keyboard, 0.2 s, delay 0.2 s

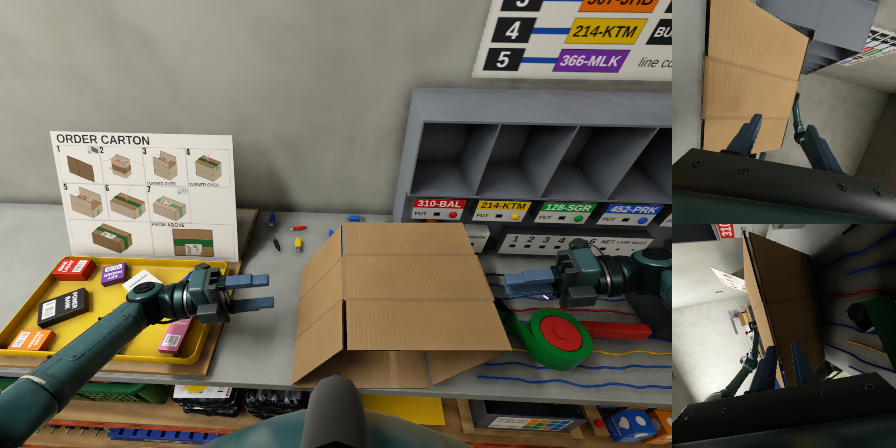R 319 497 355, -93 35 12, 35 94 0, 21. L -132 520 356, 99 0 11, 0 -100 0, 60. Base. Head 0 44. Camera 654, 0 70 72, 100 0 0

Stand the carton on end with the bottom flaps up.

R> a16 f13 j2 x21 L> d27 f8
